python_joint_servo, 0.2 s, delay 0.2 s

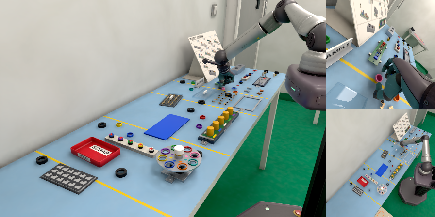R joints 79 79 44 80 70 -63 -58, 356 -520 10, -1 -3 -100, -34 -94 3, 22, tips 17 21 106, 17 72 108, 6 44 75, -10 40 66, -21 39 59. Torso joints 759. Base. Camera 420 962 517, 18 -90 -41, -98 -19 0
arm.servo_j([1.382, 1.373, 0.775, 1.389, 1.228, -1.091, -1.009])
arm.gripper.move(0.022)
arm.move_thumb(0.017, 0.021, 0.106)
arm.move_index(0.017, 0.072, 0.108)
arm.move_middle(0.006, 0.044, 0.075)
arm.move_ring(-0.010, 0.040, 0.066)
arm.move_little(-0.021, 0.039, 0.059)
torso.move(0.759)
base.move(0.000, 0.000, 0.000)

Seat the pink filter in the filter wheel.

arm.servo_j([1.376, 1.390, 0.763, 1.379, 1.216, -1.083, -0.996])
arm.move_ring(-0.010, 0.040, 0.065)
